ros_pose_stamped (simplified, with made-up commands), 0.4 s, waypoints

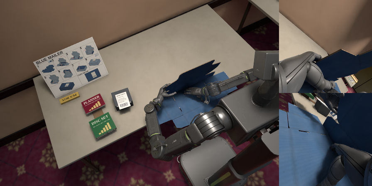R 390 6 758, 0 2 -100, 83 56 1, 81, tips 13 -31 89, 18 110 90, 3 112 90, -11 111 88, -26 105 69. L 451 142 906, -19 -98 4, -98 19 7, 50, tips 13 -8 104, 17 -71 105, 3 -71 105, -11 -71 102, -23 -73 92. Base. Camera -138 546 2112, 48 -15 -87, -43 -90 -9
right_pose: {position: {x: 0.3901, y: 0.0059, z: 0.7580}, orientation: {x: -0.470, y: -0.883, z: -0.008, w: 0.004}}
right_gripper: {position: 0.0806}
right_thumb: {thumb_x: 0.0127, thumb_y: -0.0313, thumb_z: 0.0886}
right_index: {index_x: 0.0176, index_y: 0.1102, index_z: 0.0895}
right_middle: {middle_x: 0.0033, middle_y: 0.1116, middle_z: 0.0899}
right_ring: {ring_x: -0.0107, ring_y: 0.1111, ring_z: 0.0878}
right_little: {little_x: -0.0260, little_y: 0.1055, little_z: 0.0694}
left_pose: {position: {x: 0.4515, y: 0.1418, z: 0.9059}, orientation: {x: 0.461, y: -0.517, z: 0.439, w: 0.572}}
left_gripper: {position: 0.0501}
left_thumb: {thumb_x: 0.0130, thumb_y: -0.0082, thumb_z: 0.1041}
left_index: {index_x: 0.0174, index_y: -0.0709, index_z: 0.1052}
left_middle: {middle_x: 0.0034, middle_y: -0.0709, middle_z: 0.1052}
left_ring: {ring_x: -0.0108, ring_y: -0.0707, ring_z: 0.1016}
left_little: {little_x: -0.0228, little_y: -0.0728, little_z: 0.0921}
base: {forward: 0.0000, left: 0.0000, turn_left: 0.000}

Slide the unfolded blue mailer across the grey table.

right_pose: {position: {x: 0.3902, y: 0.0034, z: 0.7522}, orientation: {x: -0.476, y: -0.879, z: 0.005, w: 0.013}}
right_thumb: {thumb_x: 0.0137, thumb_y: -0.0303, thumb_z: 0.0906}
right_index: {index_x: 0.0176, index_y: 0.1094, index_z: 0.0904}
right_middle: {middle_x: 0.0003, middle_y: 0.0996, middle_z: 0.0969}
right_ring: {ring_x: -0.0106, ring_y: 0.1107, ring_z: 0.0872}
right_little: {little_x: -0.0264, little_y: 0.1057, little_z: 0.0690}
left_pose: {position: {x: 0.5055, y: 0.1437, z: 0.9130}, orientation: {x: 0.515, y: -0.402, z: 0.372, w: 0.659}}
left_gripper: {position: 0.0502}
left_thumb: {thumb_x: 0.0129, thumb_y: -0.0082, thumb_z: 0.1041}
left_index: {index_x: 0.0182, index_y: -0.0709, index_z: 0.1055}
left_middle: {middle_x: 0.0034, middle_y: -0.0704, middle_z: 0.1053}
left_ring: {ring_x: -0.0113, ring_y: -0.0696, ring_z: 0.1015}
left_little: {little_x: -0.0229, little_y: -0.0725, little_z: 0.0921}
base: {forward: 0.0000, left: -0.0001, turn_left: 0.000}
